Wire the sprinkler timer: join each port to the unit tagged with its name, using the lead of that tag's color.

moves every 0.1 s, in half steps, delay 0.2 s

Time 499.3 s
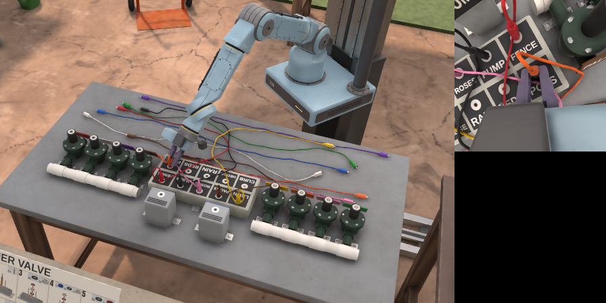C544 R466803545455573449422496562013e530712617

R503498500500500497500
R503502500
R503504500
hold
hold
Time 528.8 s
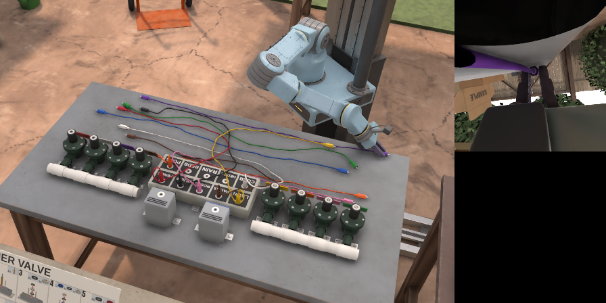C544 R648814577571566476532499595014e539744597

R471450508489486515500
R462450516487482517500
R453452517486480518500
R450456519485480521500
R447462522487480522500
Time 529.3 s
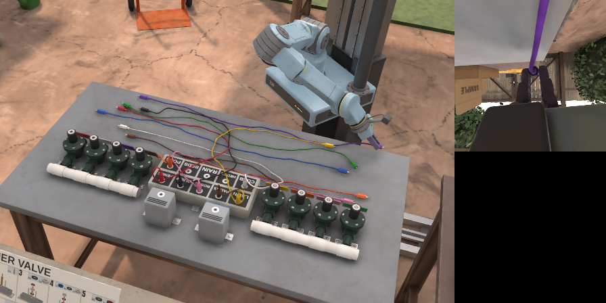C544 R638803578564573477519513597013e544715606

R445466523487478522500
R440466524484476522500
R438468523484476522500
R432472522483476525500
R428474520483476525500
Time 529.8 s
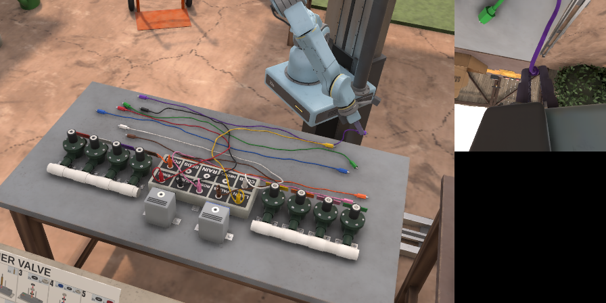C544 R623794585553582478494529596013e555687624

R425476515483476525500
R421478511483476525500
R419478507483476525500
R414480504483476525500
R407482498483476525500
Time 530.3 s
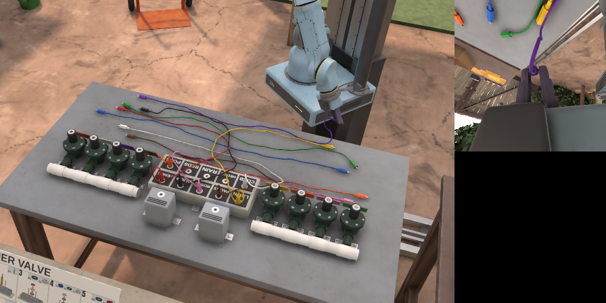C544 R602787589538589475465539585013e561674642

R405486495485478523500
R401486490485478523500
R397486488483476525500
R395490485483476525500
R391492480483476525500
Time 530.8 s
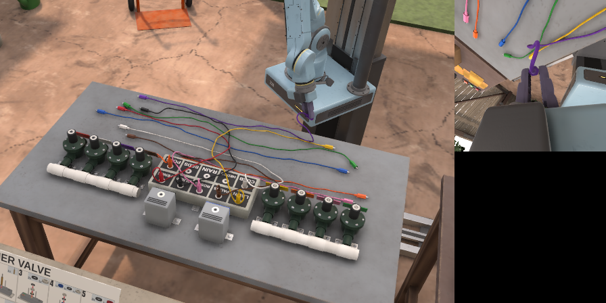C544 R576783587525592468438540568013e558671652

R390492479485478523500
R391492476484478522500
R392494475484478522500
R390496471484478522500
R393496469485478523500
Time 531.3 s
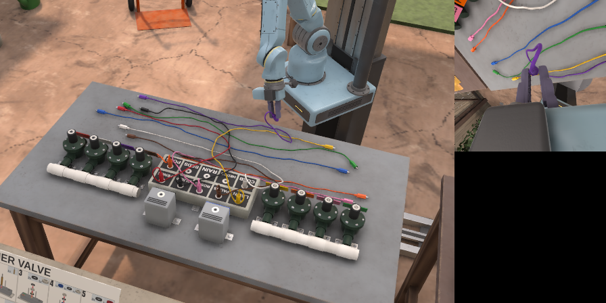C544 R546781581513590458417533545013e546674657

R395498465485480523500
R394500461484480522500
R397502457484478522500
R399504450484478522500
R406508442484480522500
